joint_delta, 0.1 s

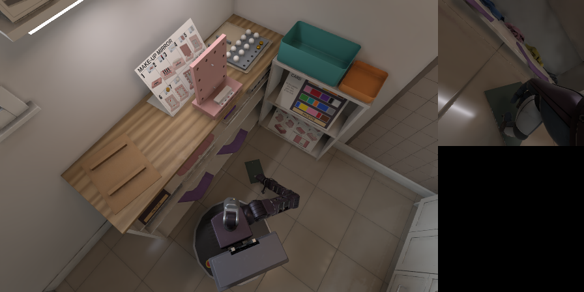R joints -6 60 -41 78 8 3 41, 347 -368 40, 14 -3 -99, 93 35 12, 10, tips 14 23 90, 14 55 91, 5 37 63, -8 34 56, -17 33 50. Torso joints 72. Base. Camera -65 57 1817, 41 -12 -90, -35 -93 -4

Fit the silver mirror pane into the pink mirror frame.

R433457613521512443497501t500500500i499500500m500500500r500500500l500500500 B500500500
